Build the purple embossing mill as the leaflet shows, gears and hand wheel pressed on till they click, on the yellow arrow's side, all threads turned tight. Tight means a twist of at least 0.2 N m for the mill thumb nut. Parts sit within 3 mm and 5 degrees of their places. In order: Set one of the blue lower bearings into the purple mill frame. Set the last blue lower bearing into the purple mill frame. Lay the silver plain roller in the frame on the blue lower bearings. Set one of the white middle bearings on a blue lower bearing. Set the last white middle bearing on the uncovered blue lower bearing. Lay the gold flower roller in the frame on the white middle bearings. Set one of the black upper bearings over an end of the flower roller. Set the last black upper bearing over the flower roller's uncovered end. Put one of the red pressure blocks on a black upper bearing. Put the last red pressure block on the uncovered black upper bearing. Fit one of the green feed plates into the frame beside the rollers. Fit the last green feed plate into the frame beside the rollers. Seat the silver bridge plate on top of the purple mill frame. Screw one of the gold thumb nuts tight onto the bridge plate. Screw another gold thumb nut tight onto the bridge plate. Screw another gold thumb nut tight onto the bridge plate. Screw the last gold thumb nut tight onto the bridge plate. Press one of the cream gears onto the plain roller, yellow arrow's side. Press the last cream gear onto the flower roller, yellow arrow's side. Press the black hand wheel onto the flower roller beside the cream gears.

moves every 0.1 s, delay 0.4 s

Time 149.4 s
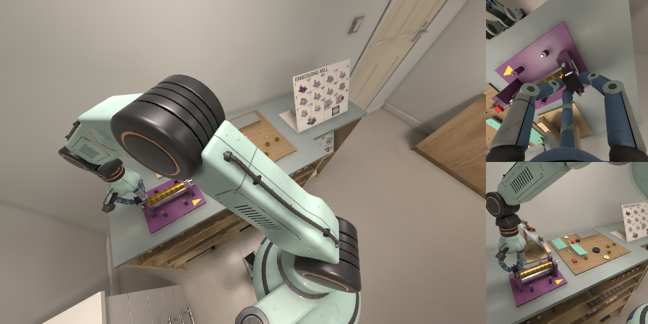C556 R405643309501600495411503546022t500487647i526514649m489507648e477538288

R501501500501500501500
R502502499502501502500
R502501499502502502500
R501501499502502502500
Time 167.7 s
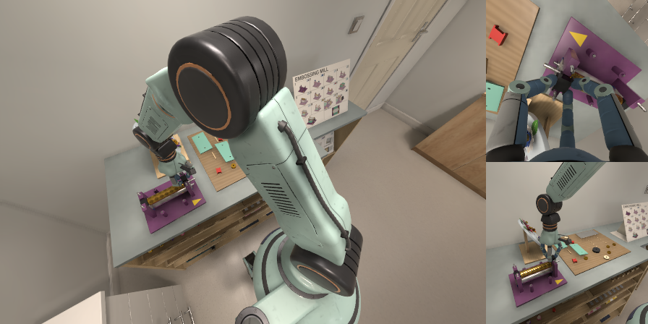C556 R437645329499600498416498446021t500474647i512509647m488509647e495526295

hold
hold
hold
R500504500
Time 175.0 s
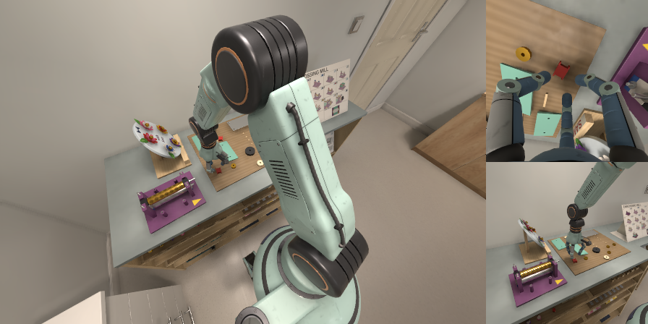C556 R466657353500600500404500471039t500463646i520511648m480511648e504529309

Rm504497499
hold
R500501500
R500509500500499500500
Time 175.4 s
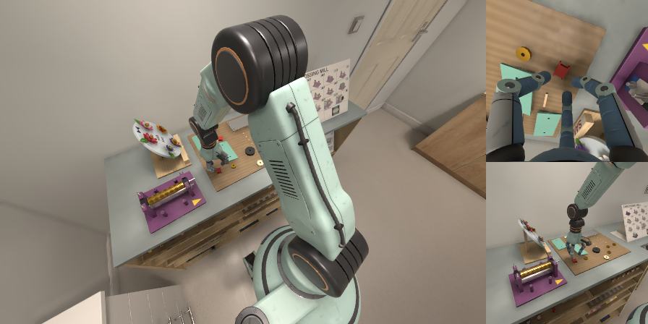C556 R466657353500600500404500471032t500463646i514508647m484509647e504529309

R500516500
R499518500
R499517500
R500515500
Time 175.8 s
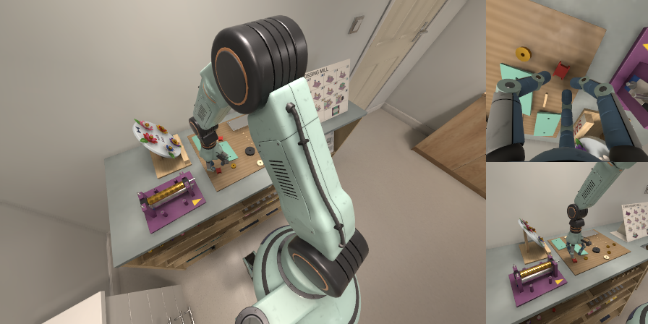C556 R466658353500600500404500471028t500463646i512507647m488507646e504529309

R501513500
R500508500
hold
hold
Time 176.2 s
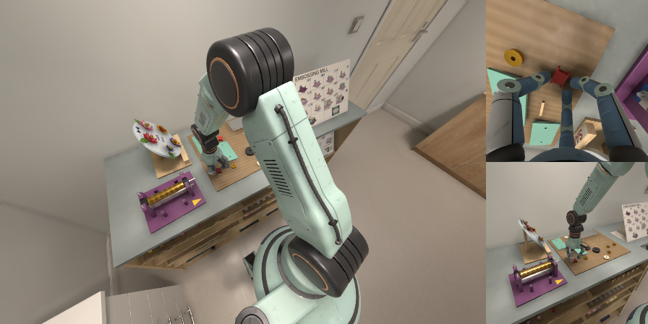C556 R466666353500600500404500471028t500463646i512507647m488507646e501533312

hold
Rt500505501
hold
Rt500505501
Rt500507500
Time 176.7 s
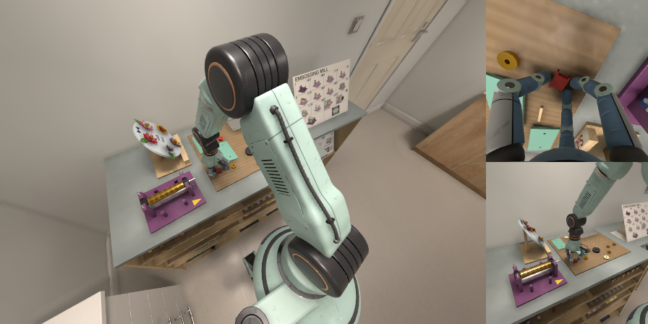C556 R466668353500600500404500471028t500463646i512507647m488507646e500535314

Rt500507499
Rt500508499
Rt500508499i499498500
Rt500509498m501499500
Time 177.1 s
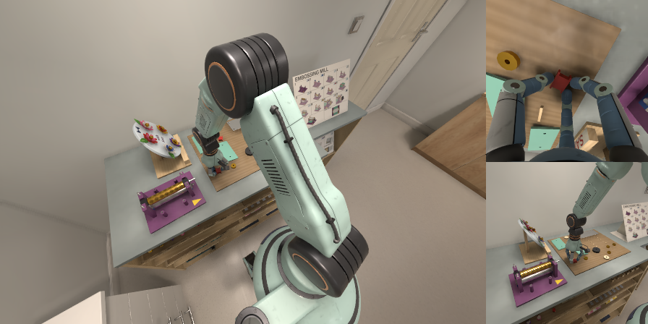C556 R466668353500600500404500471024t500468647i512507647m488507646e500535314

Rt500510497i499495499m502497500
Rt500511496i499493498m502495500
Ri498492497m501493499
Ri497492497
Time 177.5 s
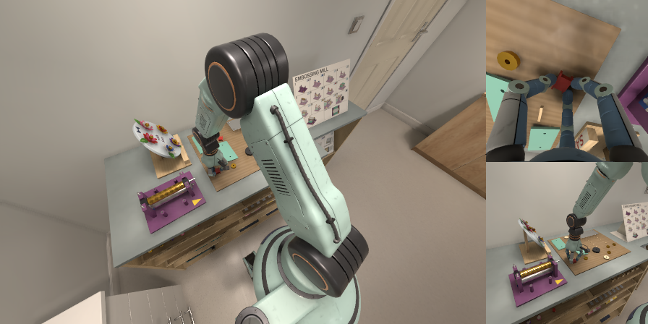C556 R466668353500600500404500471022t500473648i512509647m488508647e500535314

R500499500
R500495500
R500489500
R501483500
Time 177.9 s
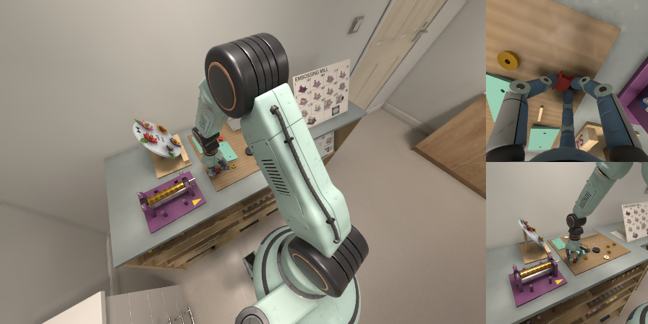C556 R466668353500600500404500471021t500474647i512508647m488508648e500535314

R500479500
R500480500
R500485500
R500492500
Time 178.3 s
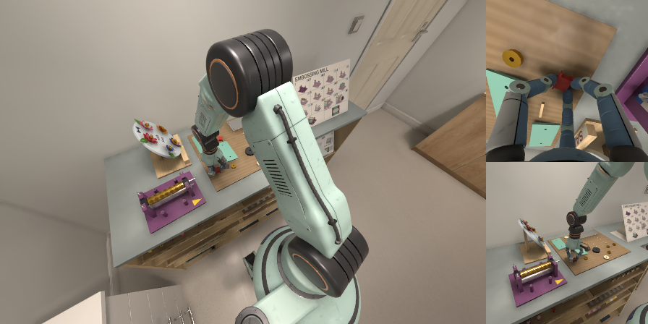C556 R466665353500600500404500471021t500474647i512508647m488508648e501534312

hold
hold
hold
R496492496500499500500
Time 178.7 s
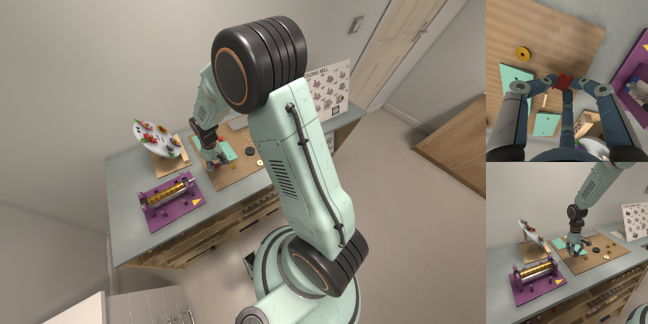C556 R466657353500600500404500471021t500474647i512508647m488508648e504529309

R490483492500497500500
R484474486500495500500
R479468481500494500500
R474464477501493501500
R471466475501493501500
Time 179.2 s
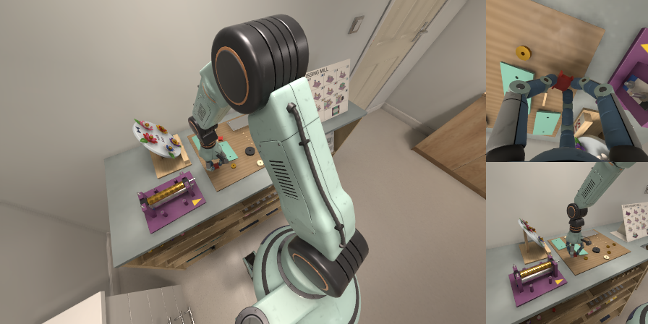C556 R466656352500600500405500470021t500474647i512508647m488508648e504528308

R466475471501491501500
R463485469501490501500
R466495471500491501500
R473503477500493501500
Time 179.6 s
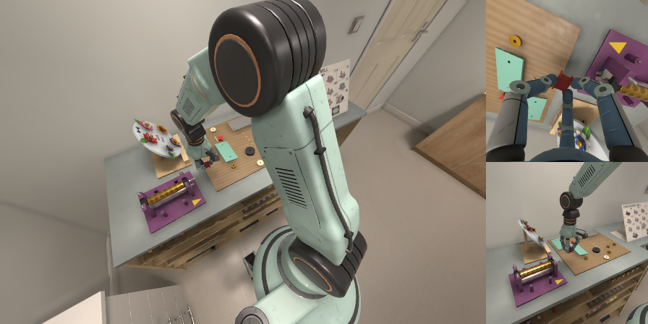C556 R457642345499600501408500462021t500474647i512508647m488508648e505523299

R484511487500496501500
R494516496
R499518499
R500516500
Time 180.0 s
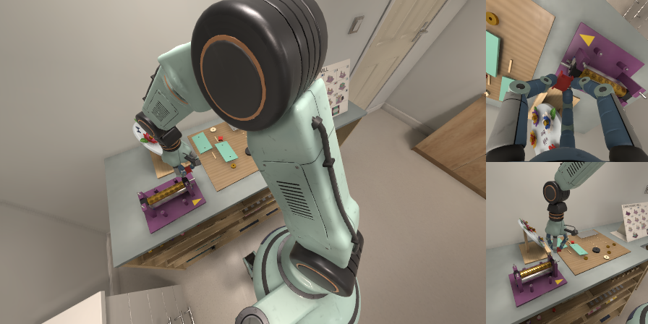C556 R442635332498600503414500450021t500474647i512508647m488508648e502521292

R500509500
hold
hold
hold
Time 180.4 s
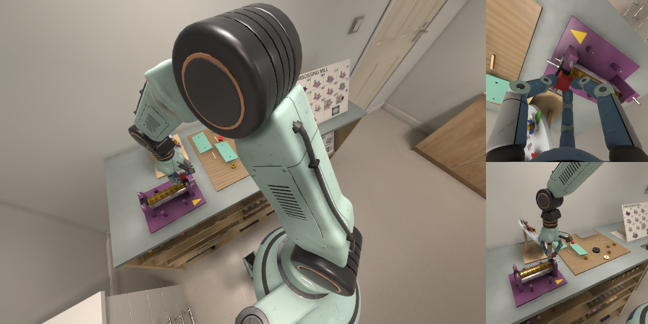C556 R437641328497600503415499447021t500474647i512508647m488508648e498524292

hold
R500503500
R501505501500499501500
hold
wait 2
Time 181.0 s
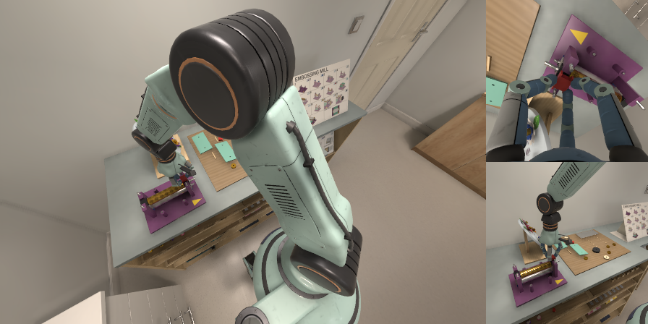C556 R437643328497600503415499447021t500474647i512508647m488508648e497525293

hold
hold
R499501500
R499501500500501501500
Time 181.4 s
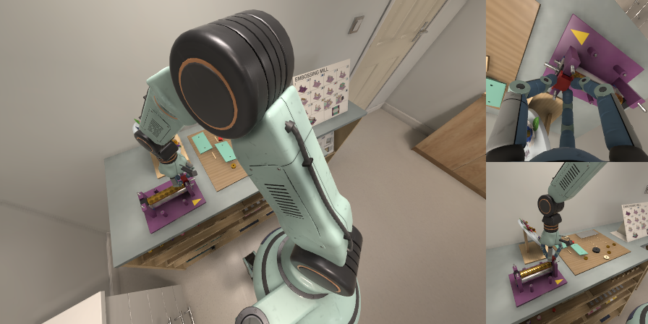C556 R437645329496600503416498446021t500474647i512508647m488508648e497525293

R499502500
R500503500
R500504500
R500505500
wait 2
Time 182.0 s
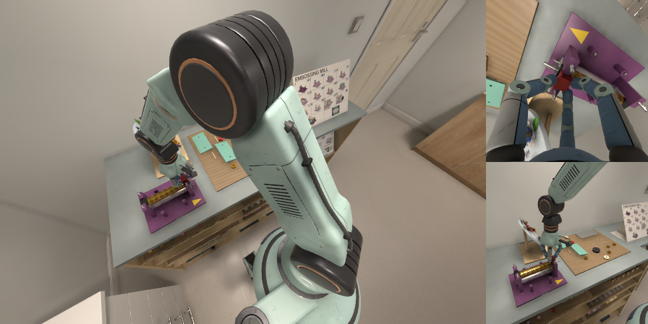C556 R437645329495600503415497447021t500474647i512508647m488508648e496525294

hold
hold
hold
R500503500
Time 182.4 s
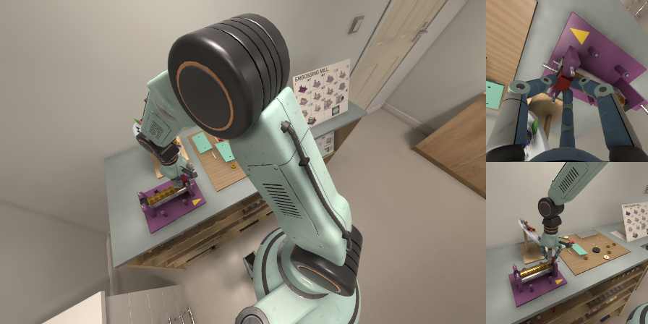C556 R437647329495600503415497447021t500474647i512508647m488508648e496526294

R500505500
R500504500
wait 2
Rt500495500i503502500m497502500
Rt500496499
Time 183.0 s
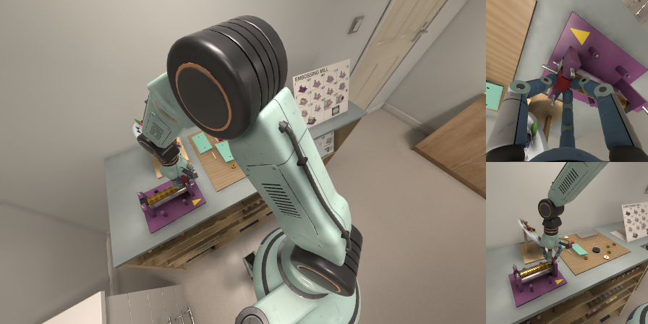C556 R437648329495600503415497447021t500474647i512508647m488508648e495526294

hold
Rt500496499i503502500m497502500
Rt500493500i503501500m497501500
Rt500494500i504501499m496501499
Rt500497500i504501500
